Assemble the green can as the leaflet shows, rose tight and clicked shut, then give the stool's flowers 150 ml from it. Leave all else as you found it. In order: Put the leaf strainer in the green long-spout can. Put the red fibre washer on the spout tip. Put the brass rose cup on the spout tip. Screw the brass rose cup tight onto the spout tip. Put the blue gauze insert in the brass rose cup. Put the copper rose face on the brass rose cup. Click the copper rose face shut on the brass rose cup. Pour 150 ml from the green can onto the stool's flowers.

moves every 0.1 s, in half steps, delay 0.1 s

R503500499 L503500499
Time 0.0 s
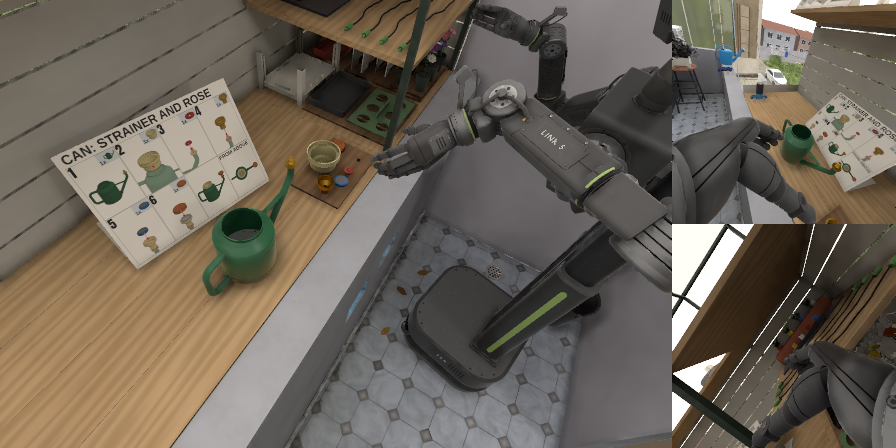C554 R612613500413483454454497588081t513490603i518589604m503590605r489590602l476588586e701686501 L538622380446564555563487577081t513510603i518411604m503411605r489410602l476412586e614593309

B499503500
B498511501
B495522502
B493533503
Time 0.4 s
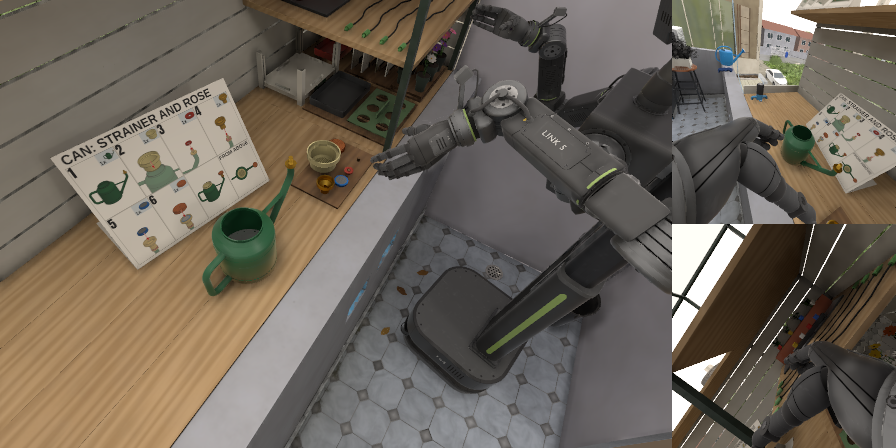C554 R611613497413483453453497588081t513490603i518589604m503590605r489590602l476588586e699686498 L537621377446564554562488577081t513510603i518411604m503411605r489410602l476412586e612593305

B491543503
B489551504
B487557505
L499502497 B486561505
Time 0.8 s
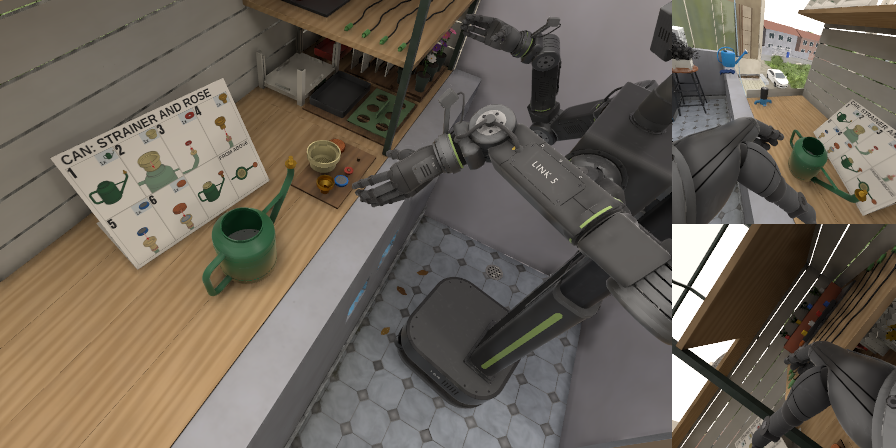C554 R598613478414483452452497588081t513490603i518589604m503590605r489590602l476588586e687686480 L526622357445564554562487578081t513510603i518411604m503411605r489410602l476412586e603593287

B486563505
B487562505
R500502500 B487559505
B488554505
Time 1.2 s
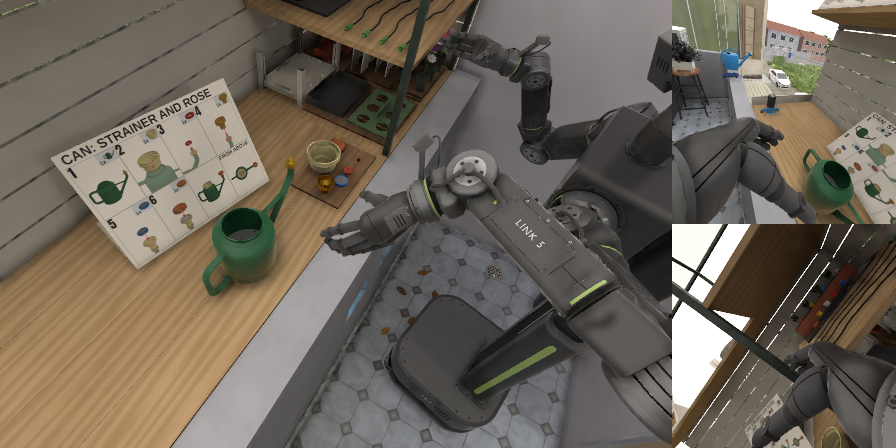C554 R583613453414483451451497587081t513490603i518589604m503590605r489590602l476588586e672686458 L512622331445564553560487579081t513510603i518411604m503411605r489410602l476412586e591593263

B490547504
B492539503
B494529502
B496518501
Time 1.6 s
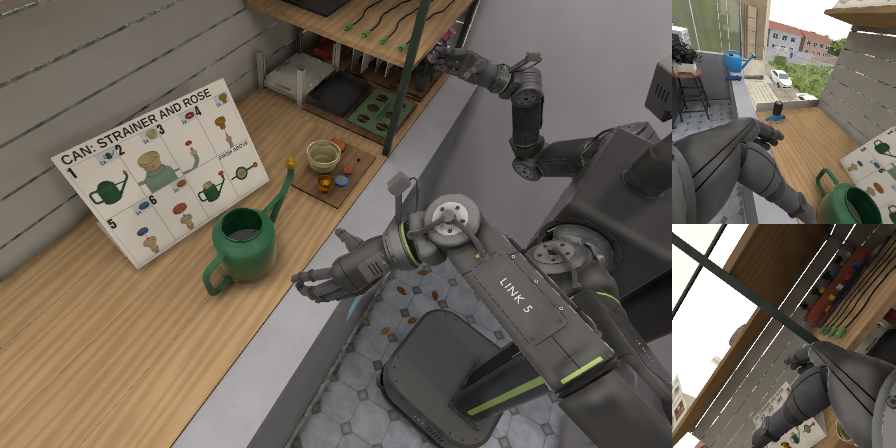C554 R574613437415483450450497587081t513490603i518589604m503590605r489590602l476588586e663686443 L504622315444564553560487579081t513510603i518411604m503411605r489410602l476412586e583593248

B499508501
B503509505
B508520511
B512534518
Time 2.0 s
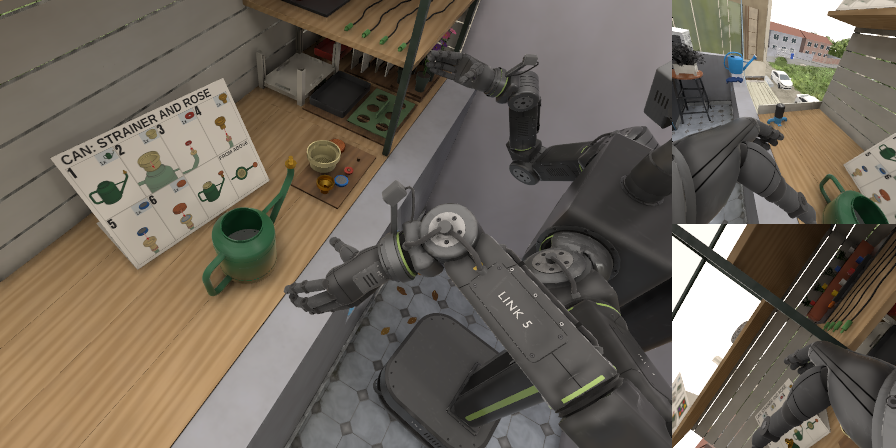C554 R570613435416482449449497586081t513490603i518589604m503590605r489590602l476588586e657686440 L502621311443564551559488580081t513510603i518411604m503411605r489410602l476412586e580593244

B515545524
B518553528
B519558530
B519558530
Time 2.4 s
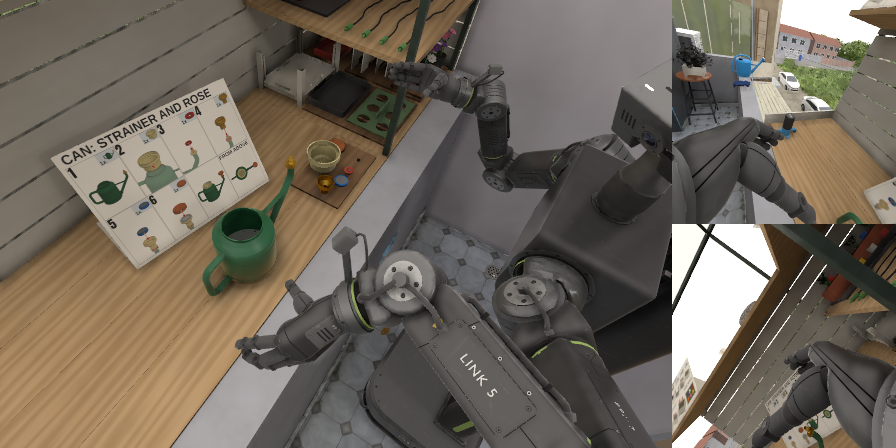C554 R543613416420483443442497582081t513490603i518589604m503590605r489590602l476588586e630686429 L484622287440564547552487584081t513510603i518411604m503411605r489410602l476412586e569593227

B518555529
B517549526
B513540521
B509527514
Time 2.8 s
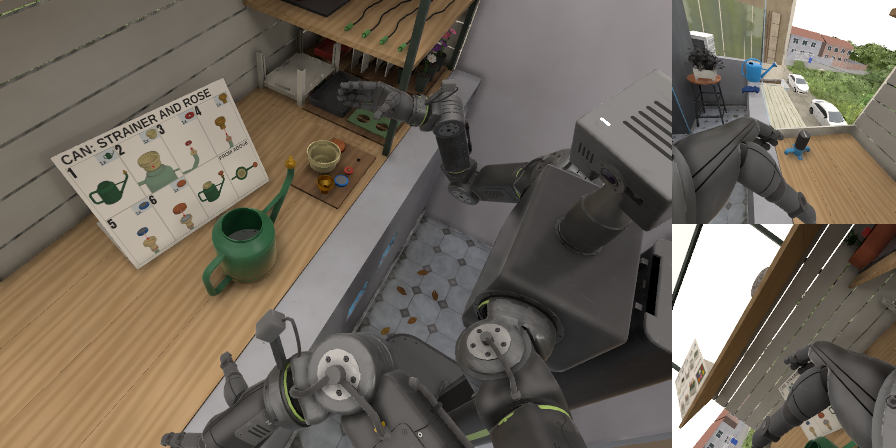C554 R518613396424483437436497577081t513490603i518589604m503590605r489590602l476588586e605686416 L469623264437564543546487588081t513510603i518411604m503411605r489410602l476412586e559593211

B505514507
hold
hold
hold
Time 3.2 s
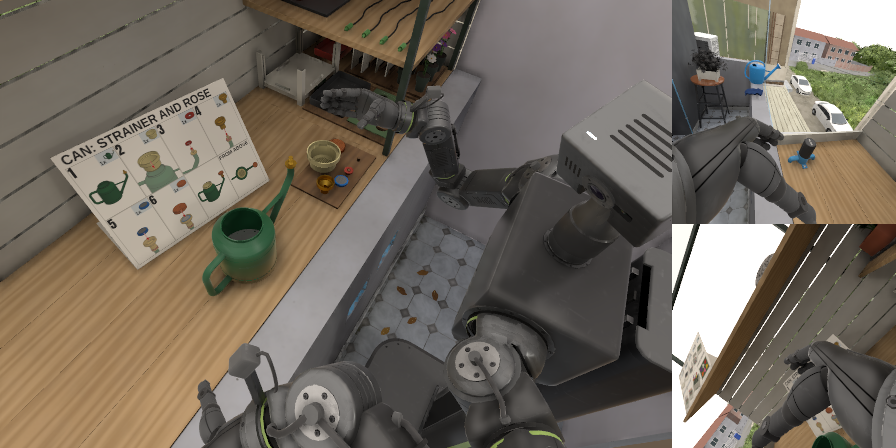C554 R515613393425483436436497576081t513490603i518589604m503590605r489590602l476588586e601686414 L468622260436564542545487589081t513510603i518411604m503411605r489410602l476412586e557593208

hold
hold
L497504501503502499500
L487512511508508498500
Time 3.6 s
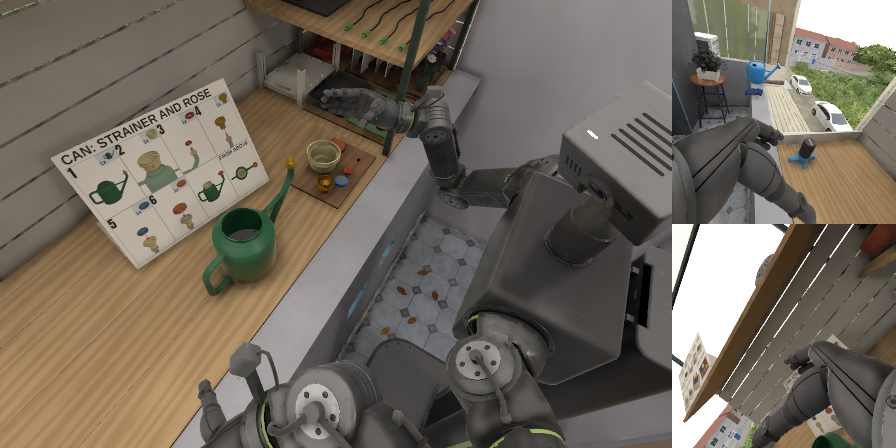C554 R515613393425483436436497576081t513490603i518589604m503590605r489590602l476588586e601686414 L468622260436564542545487588081t513510603i518411604m503411605r489410602l476412586e557593208

L465526527518520496500
L439544542530534495500
L415562561542548498500
L399578582551556502500e405592490
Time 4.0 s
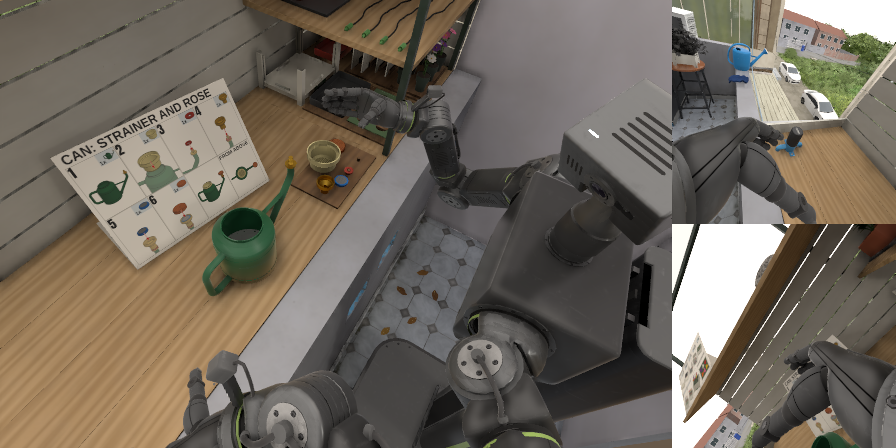C554 R515613393425483436436497576081t513490603i518589604m503590605r489590602l476588586e601686414 L459628267447558562559473576081t513510603i518411604m503410605r489410602l476412586e549601206

L394592604554562509500e388606501
L395604623555564516500e378616516
L407614636552564526500e375614535
L423620647547558534500e374610557
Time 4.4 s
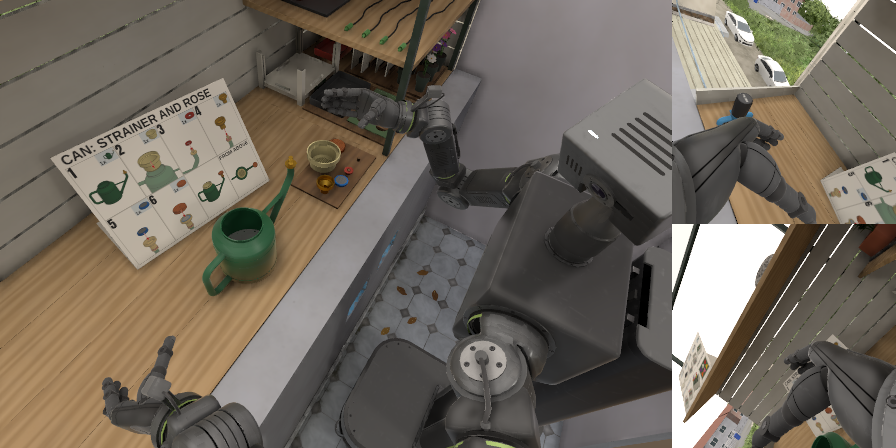C554 R515613393425483436436497576081t513490603i518589604m503590605r489590602l476588586e601686414 L441645288474530592584459537081t513510603i518411604m503410605r489410602l476412586e529620208

L448620652539552541500e377604573
L474614650533546545500e388592585
L496600639526542545500e406574590
L506580619519534544500e420556591
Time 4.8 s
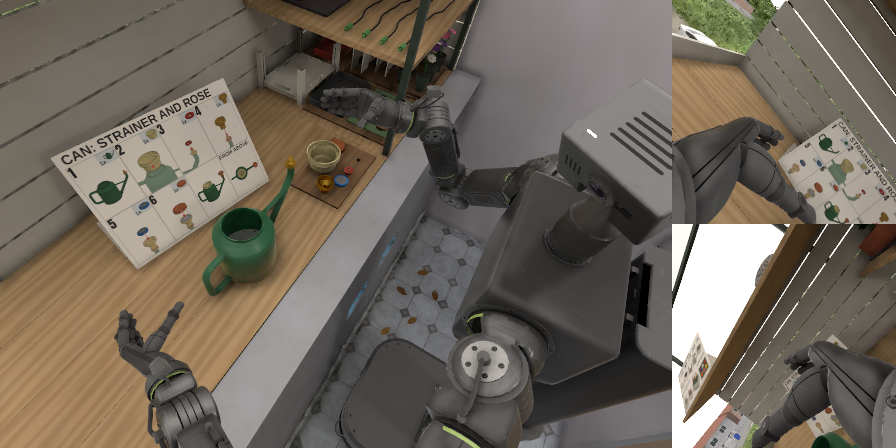C554 R514613393425483436436497576081t513490603i518589604m503590605r489590602l476588586e601686414 L436664315500506600597478501081t513510603i518411604m503410605r489410602l476412586e509636221

L516564597513526539500e440544579
L520546572510518532500e458530561
L519528544505512521500e474516540
L512512520503506511500
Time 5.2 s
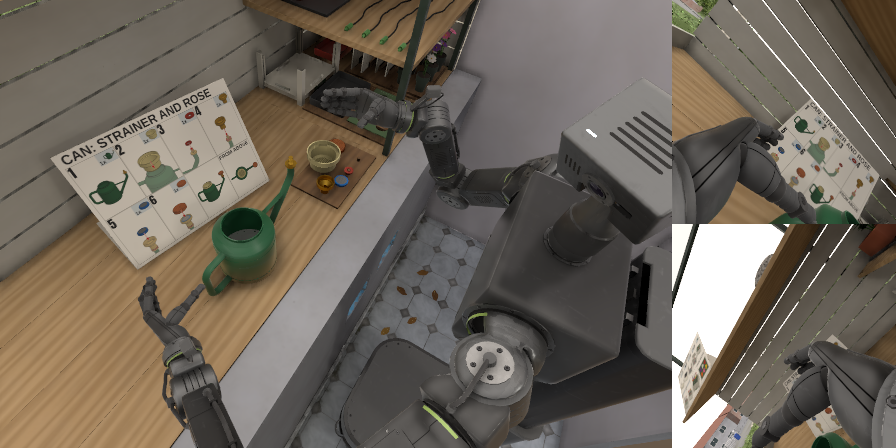C554 R515613393425483436436497576081t513490603i518589604m503590605r489590602l476588586e601686414 L439673329513500599599499487081t513510603i518411604m503410605r489410602l476412586e500642233

hold
hold
hold
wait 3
L504498500
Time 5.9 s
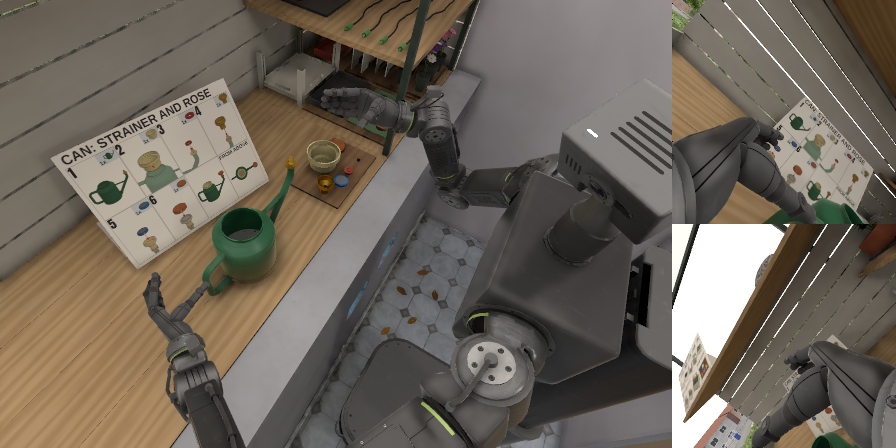C554 R515613393425483436436497576081t513490603i518589604m503590605r489590602l476588586e601686414 L439673330514500599599500486081t513510603i518411604m503410605r489410602l476412586e500642234

hold
hold
L503500499
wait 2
Lt504498501i500498499
Lt528480501i501489495m500493499r500498499
Lt548454491i503481490m500483496r499490496l498497498
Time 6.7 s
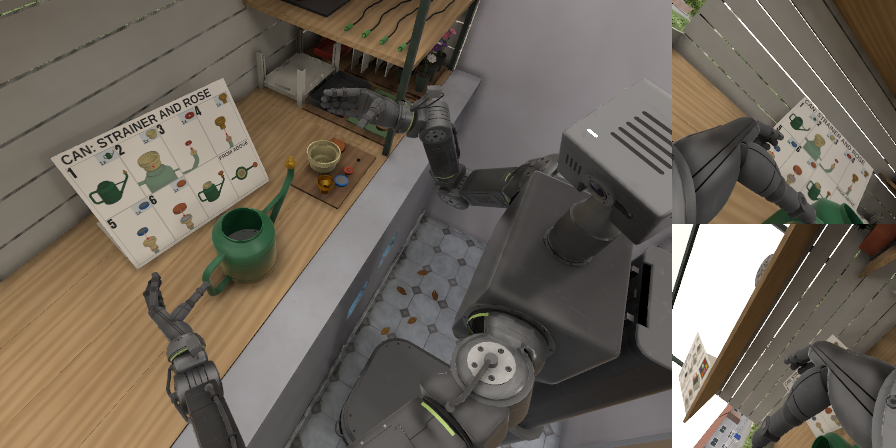C554 R515613393425483436436497576081t513490603i518589604m503590605r489590602l476588586e601686414 L439673330514500599599500486081t515509604i518411604m503410605r489410602l476412586e500642234

Lt545432474i504472480m500468486r497480490l495492494
Lt514425461m500470483r497477487l491486488
Lt488443467i502488489m500484490r497480485l492487487
Li501495494m500493493r498488489l495492491
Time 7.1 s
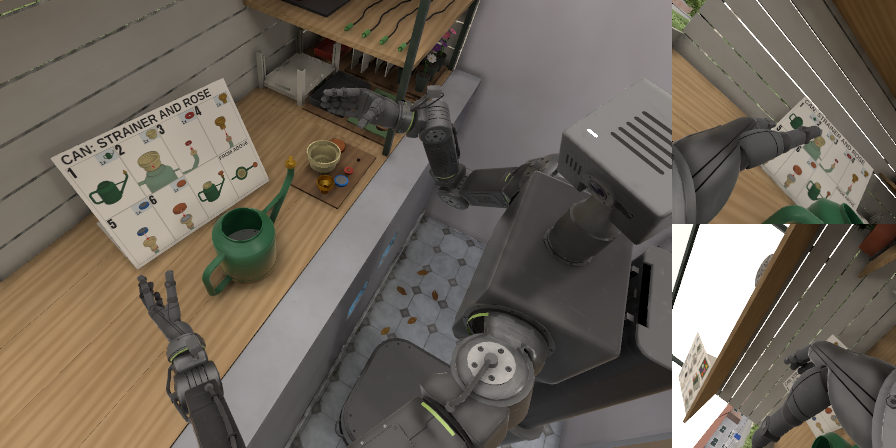C554 R515613393425483436436497576081t513490603i518589604m503590605r489590602l476588586e601686414 L439673330514500599599500486040t566433574i521385588m503377591r487388591l470403579e500642234

Lt490490494i501499498m500498498r499494494
Lt496498500i499513507m501506504r500501501l499499499
Lt501502502i498532509m501527512r501517511l500506504
Lt501503503i498542503m501546509r503538512l503522508
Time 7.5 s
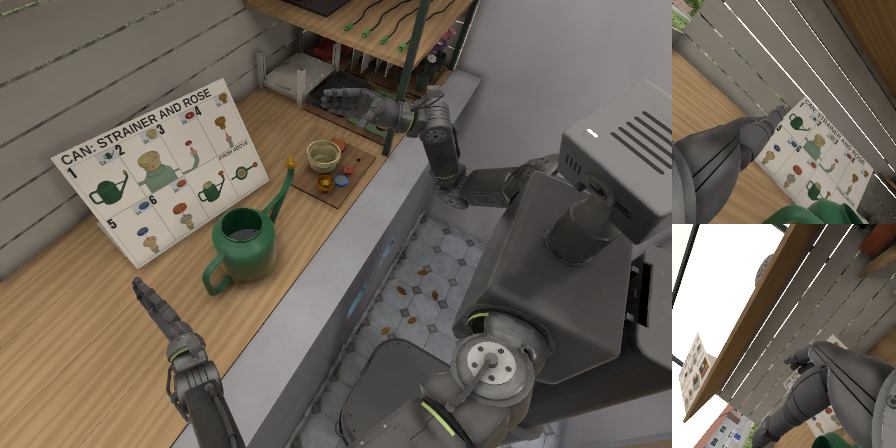C554 R515613393425483436436497576081t513490603i518589604m503590605r489590602l476588586e601686414 L439673330514500599599500486018t550415564i521391592m504378592r486381585l467399575e500642234

Lt504504502i499532495m500540500r503546503l505536504
Lm500526495r502535495l505534497
Lr501518494l503520494
Li500503498m500506497
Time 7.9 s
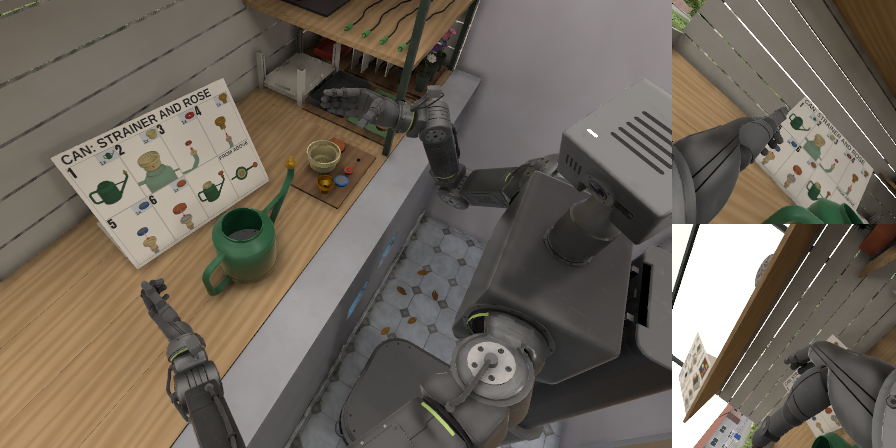C554 R515613393425483436436497576081t513490603i518589604m503590605r489590602l476588586e601686414 L439673330514500599599500486000t553419566i520430590m504425595r489430591l473438579e500642234

Lr500502499l501502498
Rt500499500i500501500
Rt500494498i500507497m500504498r500502499 Lm500501500
Rt500487493i500515492m500511494r500508496l500504497
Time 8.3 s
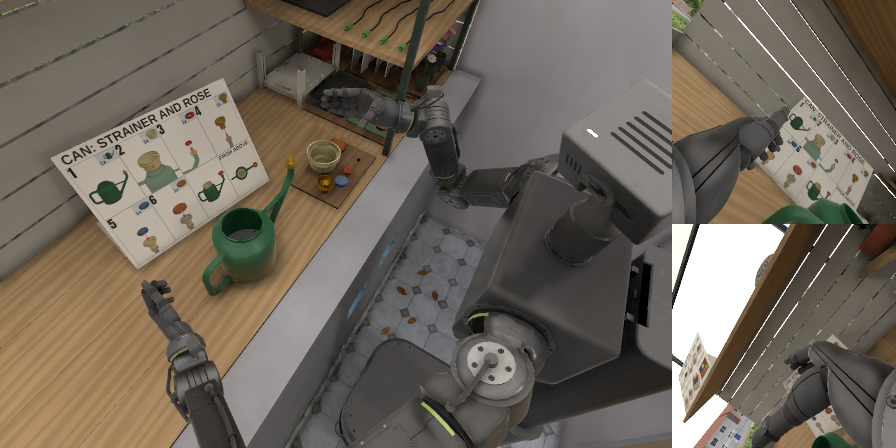C554 R515613393425483436436497576081t512489603i518589604m503590605r489590602l476588586e601686414 L439673330514500599599500486000t554419566i520432588m504429593r489434589l474442576e500642234

Rt499483489i500521486m500517489r500511493l499510492
Rt499485488i500515489m500516488r500517488l499513489
Ri500510491m500511491l498514487
Ri500506493r500509493
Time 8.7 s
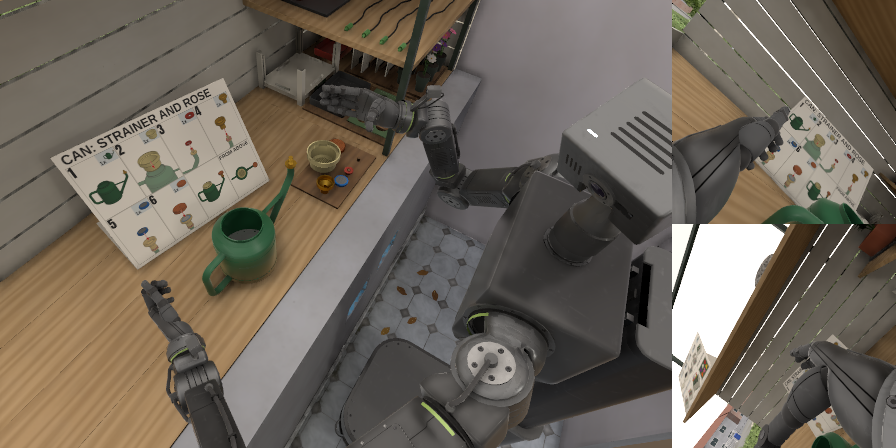C554 R515613393425483436436497576081t512471592i518607595m503607594r489605593l476597579e601686414 L439673330514500599599500486000t554419566i520432588m504429593r489434589l474442576e500642234

Rt501498498
Rr500502498l499503496
Ri500499499
R504512514504500493500t500503503i500498502r500497503l501498502
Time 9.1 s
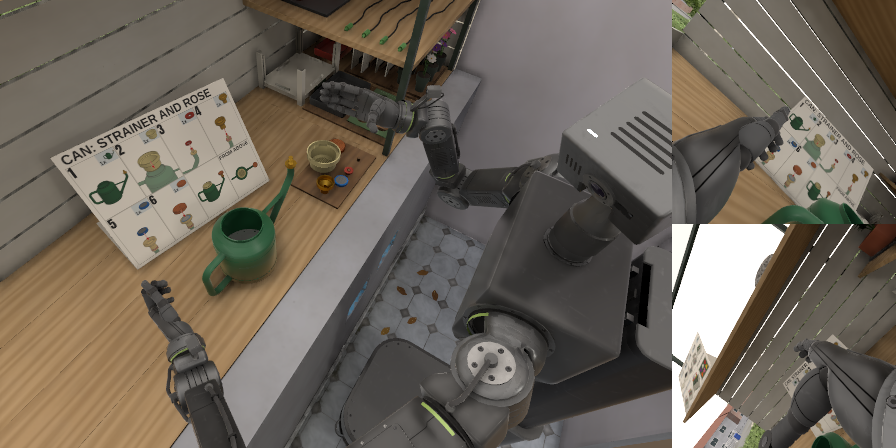C554 R515613393425483436436497576081t512469589i518612589m503611591r489611588l474604571e601686414 L439673330514500599599500486000t554419566i520432588m504429593r489434589l474442576e500642234

R508536536512502482500t500508506i500493505m500497502
R510556558520504472500t500502502i500498502m500498502r500498501
R512568570523506465500t500506504i500496503m500497502r500499501
R511570572524506463500t501519510i500489506m500493503
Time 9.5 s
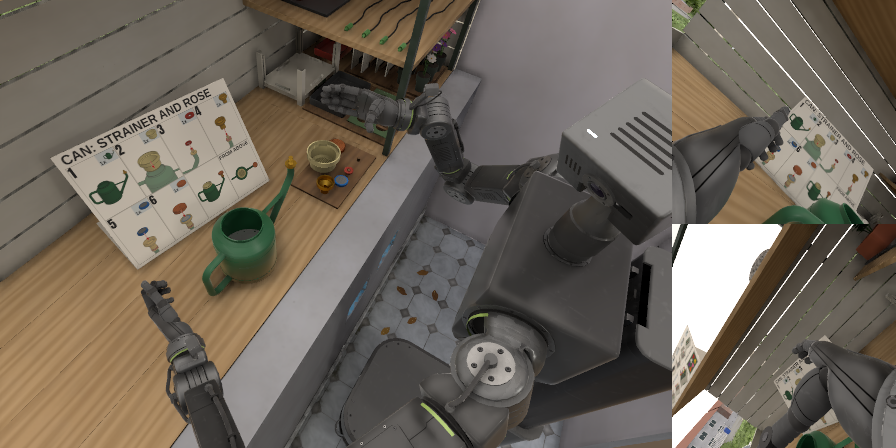C554 R515620400423496436436498577081t512473593i518607592m503609592r489608590l476600575e611682421 L439673330514500599599500486000t554419566i520432588m504429593r489434589l474442576e500642234

R510570571524506463500t501500500i500499501m500499500r500499501
R508570570524506463500t500509504i500494503m500496502
R507570572524506463500t500489493i500506497m500502500
R508570570524506463500 L503500499
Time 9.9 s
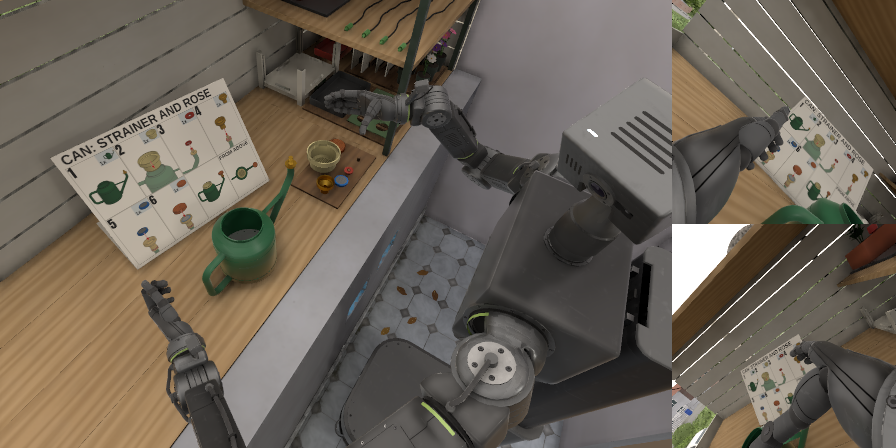C554 R516633412423522440439501579081t513482598i518601596m503605594r489607591l476600575e621674428 L439673330514500599599500486000t554419566i520432588m504429593r489434589l474442576e500642234

R508570570524506463500t500491495
R508570570525506461500
R508570570524504463500
R508570570524504463500
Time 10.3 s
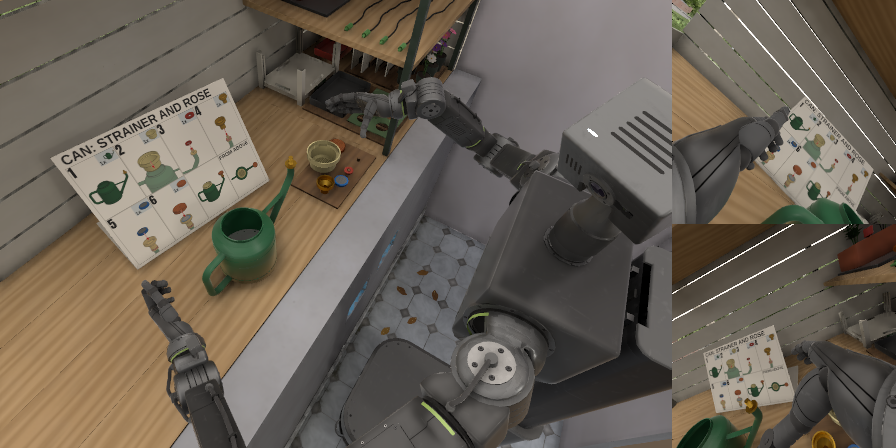C554 R518647425429547448442503581081t513473593i518606593m503606594r489607591l476601575e626667432 L439673330514500599599500486000t554419566i520432588m504429593r489434589l474442576e500642234

R508572570524506463500
R506570569525506461500
R506572569525506461500
R504570568524506463500
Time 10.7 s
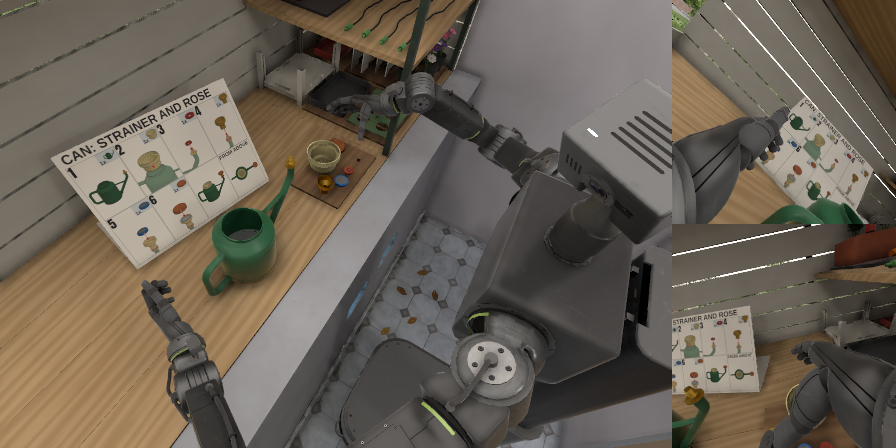C554 R519660438441569458445504583081t513472593i518606593m503606594r489607591l476601575e625663434 L439673330514500599599500486000t554419566i520432588m504429593r489434589l474442576e500642234

R505572566524506463500
R504572568526506464500
R504572568526506464500e475484509
R505558555521504470500e480478512
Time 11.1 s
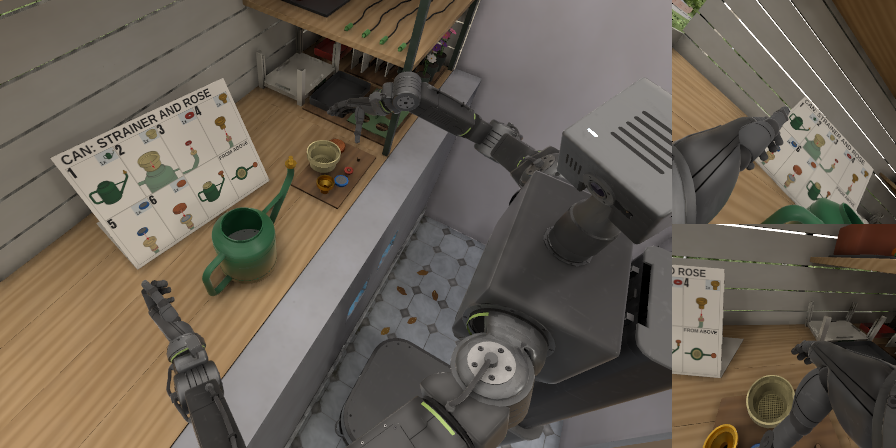C554 R520673451457585471448503585081t513472593i518606593m503606594r489607591l476601575e621662435 L439673330514500599599500486000t554419566i520432588m504429593r489434589l474442576e500642234

R505534532514504482500e488482510
R505514512506502492500e495492504
hold
hold
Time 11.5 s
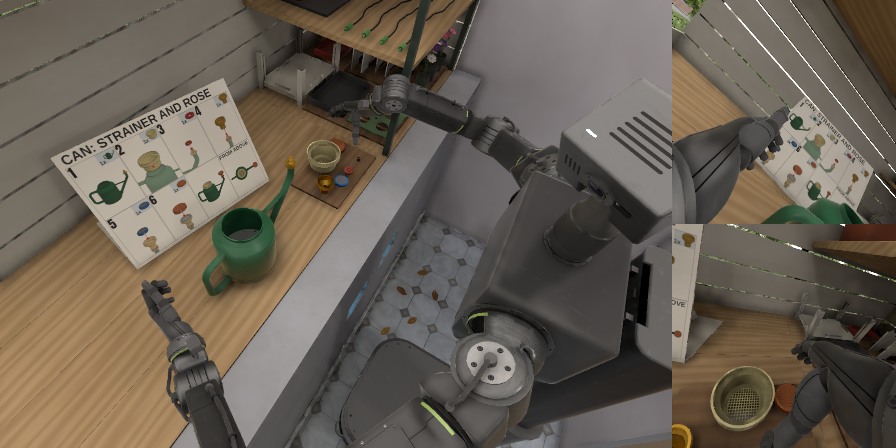C554 R521679457467592478450503587081t513472593i518606593m503606594r489607591l476601575e620659436 L439673330514500599599500486000t554419566i520432588m504429593r489434589l474442576e500643234

hold
R481516490
R460534481
R446546473
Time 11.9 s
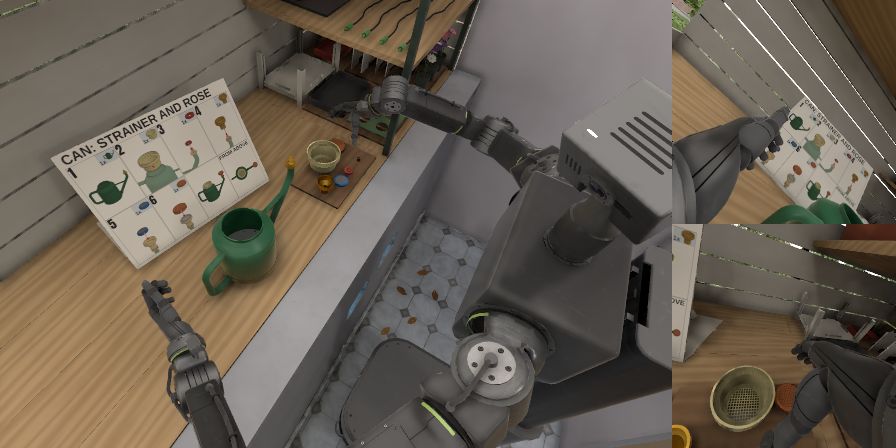C554 R518682455467592478450503587081t513472593i518606593m503606594r489607591l476601575e617661436 L440673330514500599599500486000t554419566i520432588m504429593r489434589l474442576e500643234

R444548472
R452548474
R462548477
R476542485
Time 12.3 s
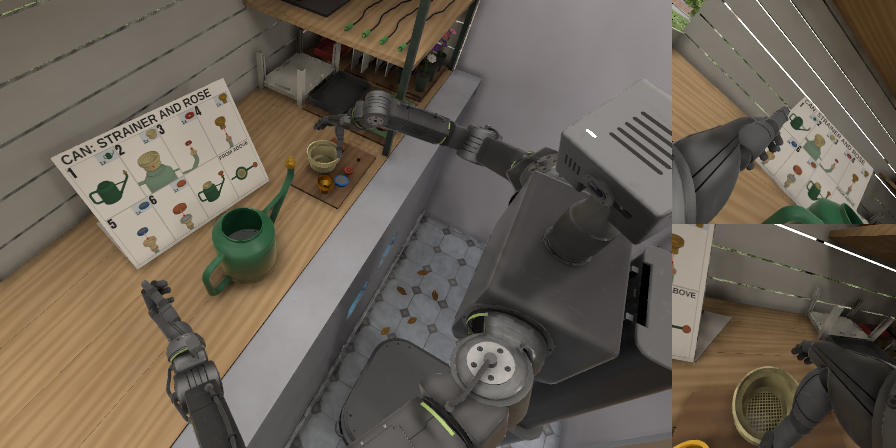C554 R509690451467592478450503587081t513472593i518606593m503606594r489607591l476601575e609666433 L439673330514500599599500486000t554419566i520432588m504429593r489434589l474442576e500642234

R489536492
R496530498
R501526498
R501520498
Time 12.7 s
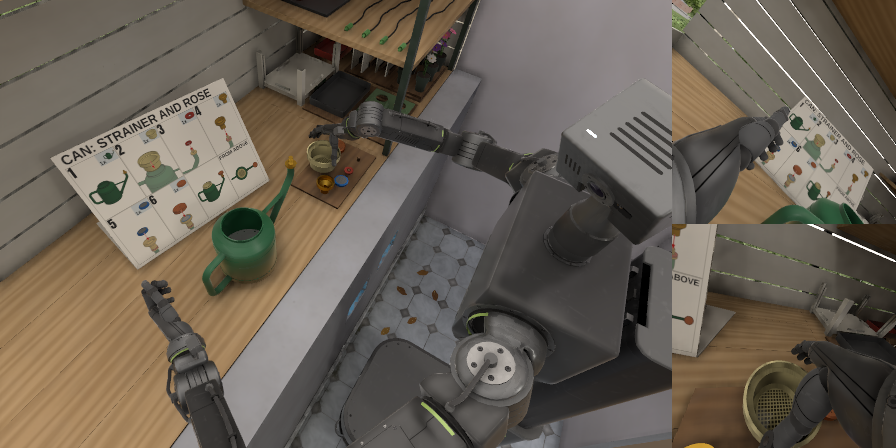C554 R507696450467592478450503587081t513472593i518606593m503606594r489607591l476601575e608669431 L439673330514500599599500486000t554419566i520432588m504429593r489434589l474442576e500642234

R503514499
hold
hold
hold
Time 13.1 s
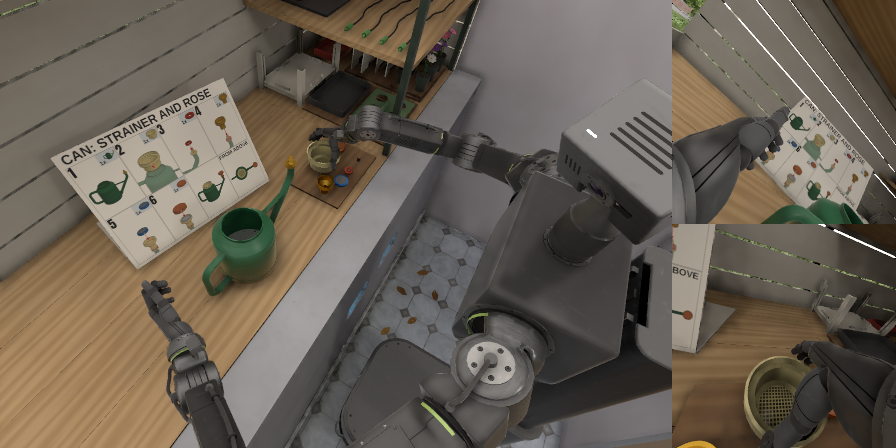C554 R507698450467592478450503587081t513472593i518606593m503606594r489607591l476601575e608669431 L439673330514500599599500486000t554419566i520432588m504429593r489434589l474442576e500643234

Rt500505504i500492505m500495504r500494504l501494505
Rt500510507i500487509m500489508r500489508l501489509
Rt500511507i500486509m500488508r500488508l500489509
Rt500509505i500487507m500488507r500488507l500491506
Rt500502501i500495502m500491503r500491504l500498501
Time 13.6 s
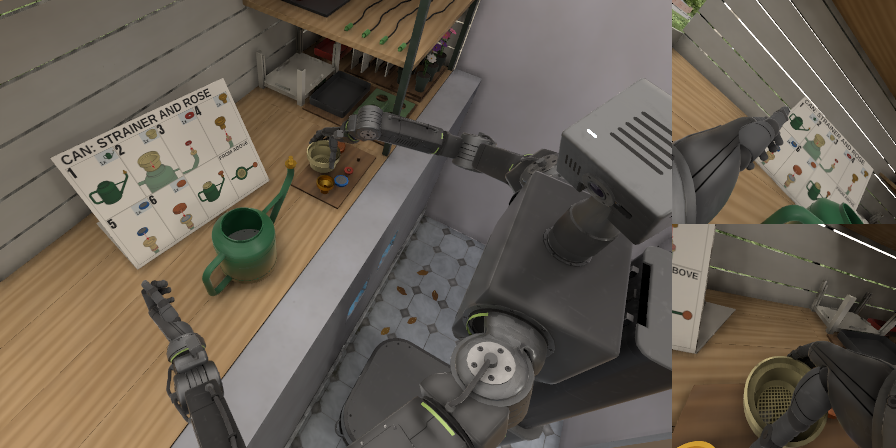C554 R507698450467592478450502587081t513481599i518595602m503594603r489594600l476588586e608669431 L439673330514500599599500486000t554419566i520432588m504429593r489434589l474442576e500642234

Rt500499498i499494502m500501498r500495502
Rt500500499i499495502
Rt500506502i499493503m500499501r500497500l500499501
Rt500508503m500497502r500496500l500497502
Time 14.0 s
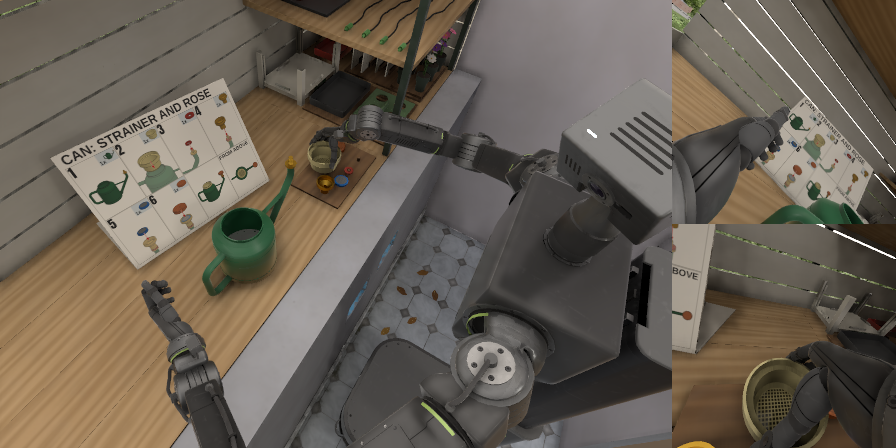C554 R507698450467592478450502587081t513481598i518593603m503594602r489589602l477587586e608669431 L439673330514500599599500486000t554419566i520432588m504429593r489434589l474442576e500643234

Rr500498501
Ri499492503r501497501
Rt498506502i499491503r501496501l499500500
Rt497507502m500498500r501497501l500499500
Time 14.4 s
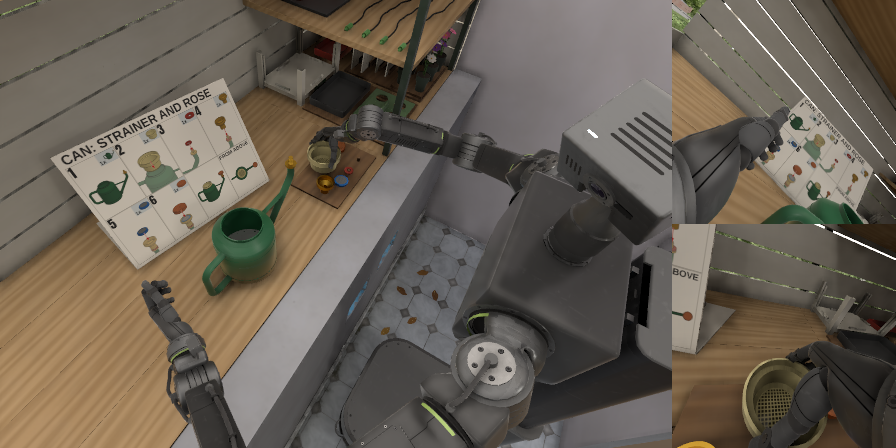C554 R507697450466592478450502587081t514483599i518592603m503591604r489588602l476585587e608669431 L439673330514500599599500486000t554419566i520432588m504429593r489434589l474442576e500643234

hold
Rt497508503i499490503m500497501r501496501l500504498
Rt498509503r501496501l500506497
R500498500
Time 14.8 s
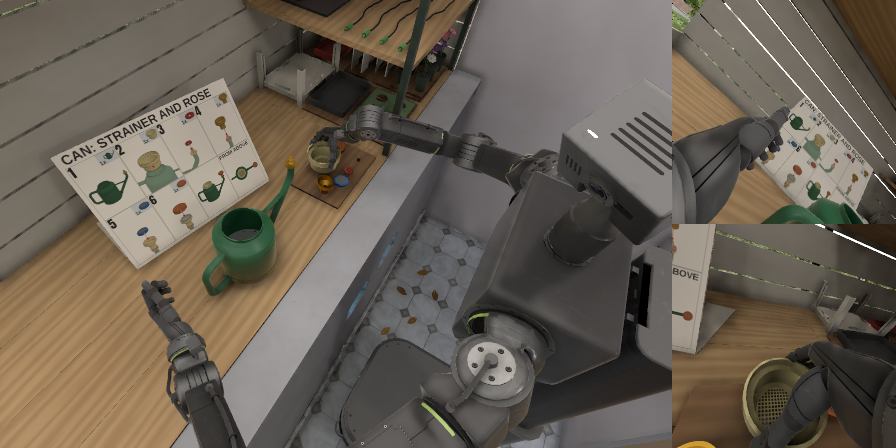C554 R507697450466592478450502587081t513483600i518591603m503591604r489589602l476588586e608669431 L439673330514500599599500486000t554419566i520432588m504429593r489434589l474442576e500643234

R500488500t498512503i499490503m500496500l500499500
R499464497
R499432493
R498404487500498500500t497509502i498488504m501494501r501494502l500503499e487462520
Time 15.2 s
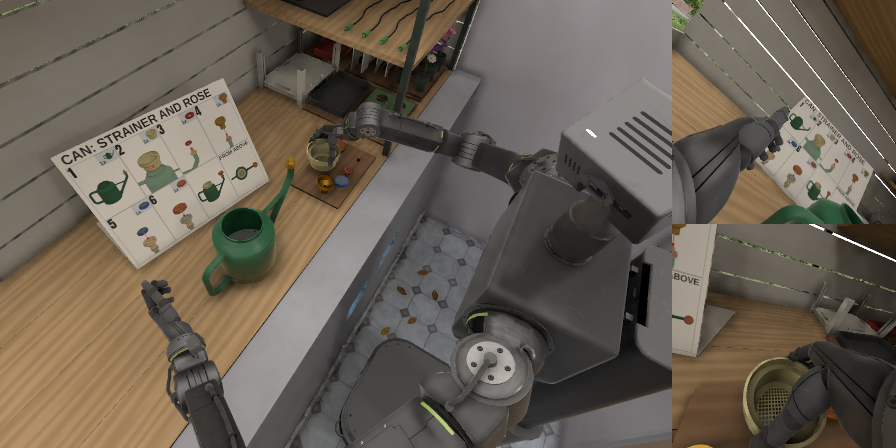C554 R507692450467592478450503587081t514485601i518592603m503592603r489590602l476587586e607668431 L439673330514500599599500486000t554419566i520432588m504429593r489434589l474442576e500643234

R495384484500496500500e486438531
R494374481500494500500e485416537
R494370481500494500500e485402537
R494370481500494500500r501495501l500499501e483398532
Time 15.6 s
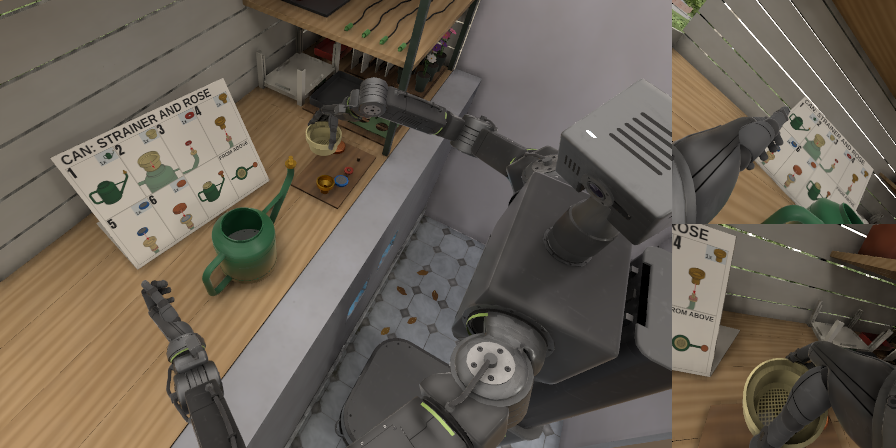C554 R505672447467592478448502585081t513485601i518593603m503591603r489589602l476590584e605655437 L439673330514500599599500486000t554419566i520432588m504429593r489434589l474442576e500643234

R494370481499494502500e484396525
R491374475499494502500e483398518
R483380459501492503500t496509502i498488504r502495501l500498501e476402510
R475402437502492501500e465408502
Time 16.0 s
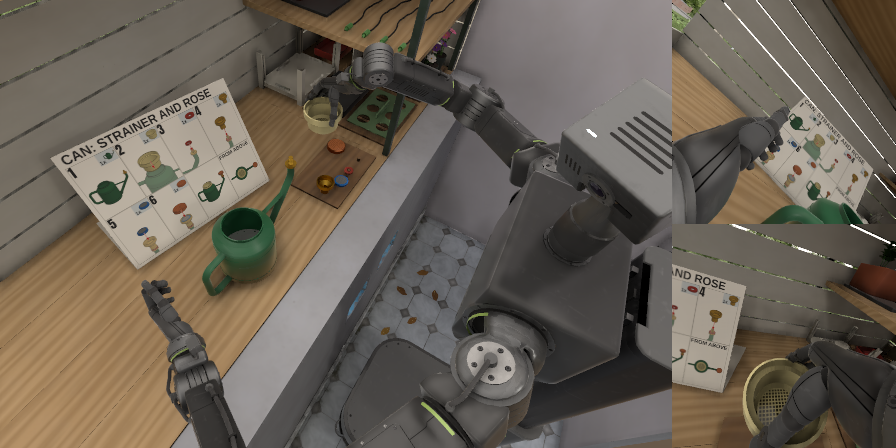C554 R503650442467591476445502583081t513484601i518593603m503591603r489589602l476589585e601637441 L439673330514500599599500486000t554419566i520432588m504429593r489434589l474442576e500642234

R463432412e456416492 Le500500500
R455462394500494500500i498489504l500502499e447422485
R450484385500494500500e445430480
R450494382500494500500e440432472
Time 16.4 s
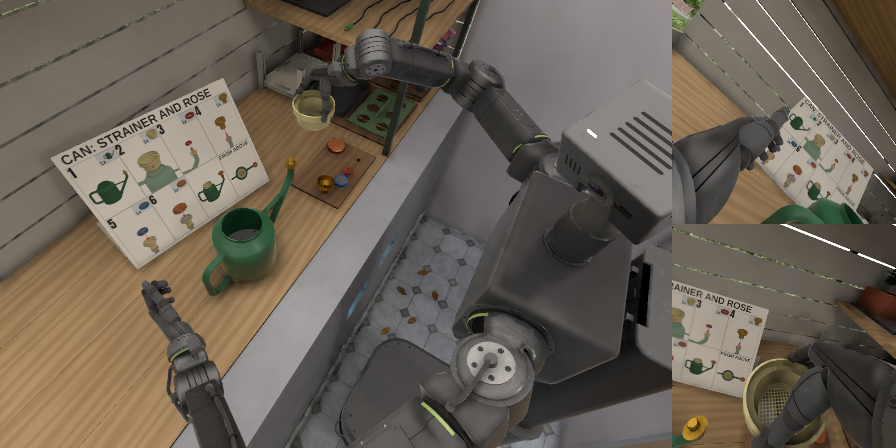C554 R496641426468592476442501581081t512484601i518593603m503591604r489589602l476589585e593623439 L439673330514500599599500486000t554419566i520432588m504429593r489434589l474442576e500643234

R451500380500494500500t498509502r501494502l500499501e435432465
R449500380499494502500e434428458
R449500380499494502500e434418446
R449500380501494503500e431424438
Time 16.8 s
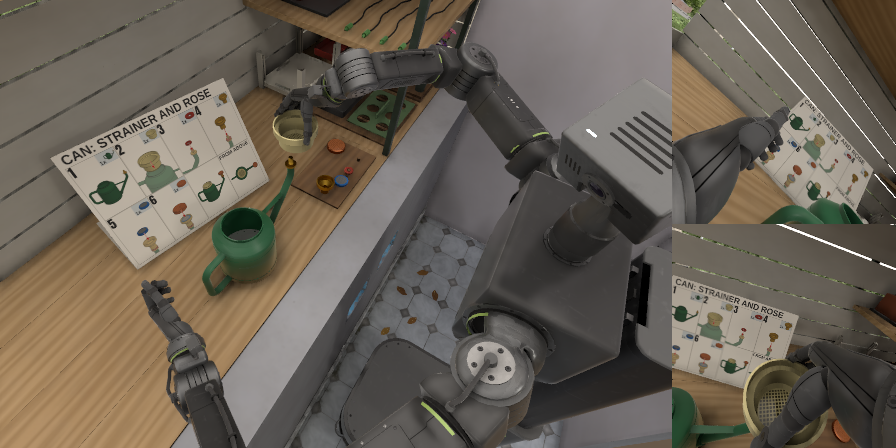C554 R486641405469592475439501579081t512484601i518593603m503591604r489589602l476588585e582611432 L439673330514500599599500486000t554419566i520432588m504429593r489434589l474442576e500642234

R451500380502494501500e430430428
R450512385500494500500e429448426
R452532390500494500500
R458558400500494500500
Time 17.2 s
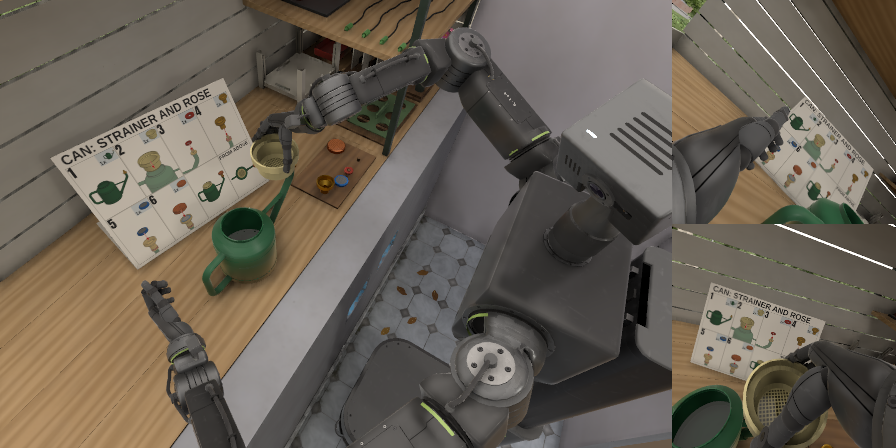C554 R477643385470592474437501577081t512484601i518593603m503591604r489589602l476588585e569601420 L439673330514500599599500486000t554419566i520432588m504429593r489434589l474442576e500642234

R466582416501494503500t498508502i497490504m502494502r502495501l500499501
R476580439
R488552467
hold
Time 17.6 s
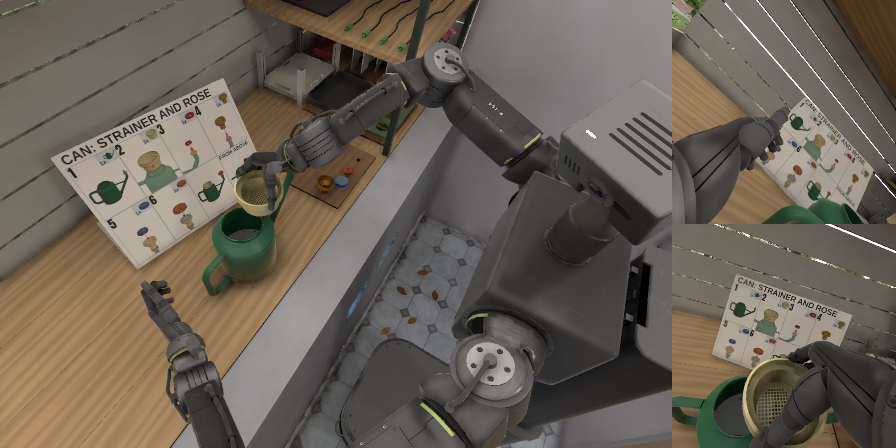C554 R471655373470592474435500576081t513484601i518592603m504591604r490589602l476587586e560607413 L439673330514500599599500486000t554419566i520432588m504429593r489434589l474442576e500642234

R504504497i498491503m501494501l500499501
R504500500
hold
hold
Rr501494502l500502499
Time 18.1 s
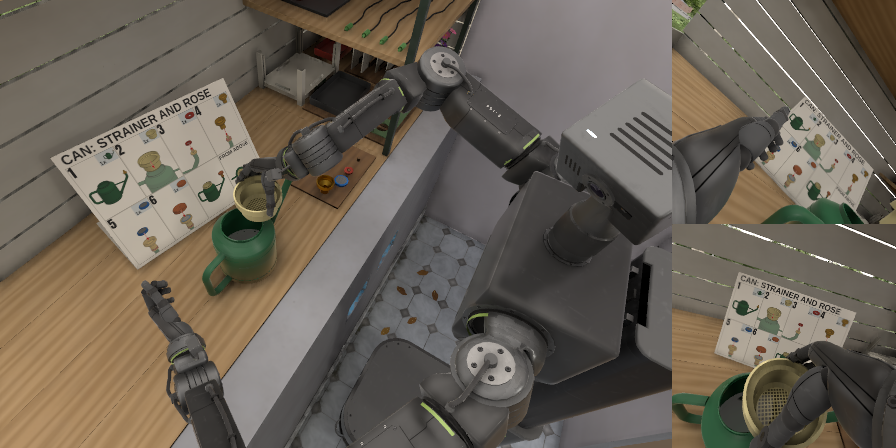C554 R471656372469592474435500576081t513484601i518593603m504591604r490589602l476586587e560607413 L439673330514500599599500486000t554419566i520432588m504429593r489434589l474442576e500642234

R506500501
hold
Rl500499500
hold
